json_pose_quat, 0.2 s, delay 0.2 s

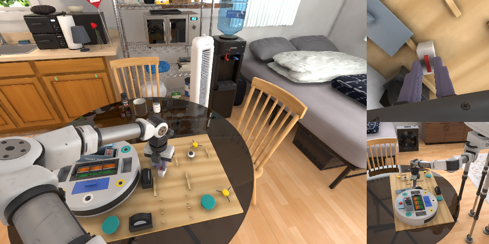R 711 -116 57, 0 0 -100, -60 -80 0, 18. Base. Camera 250 -32 656, 73 -30 -61, -37 -93 0
{"arm": {"position": [0.711, -0.116, 0.057], "rotation": [0.001, 0.948, -0.318, 0.001], "gripper": 0.018}, "base": [0.000, 0.000, 0.000]}

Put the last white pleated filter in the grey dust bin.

{"arm": {"position": [0.711, -0.117, 0.057], "gripper": 0.000}, "base": [0.000, 0.000, -0.001]}
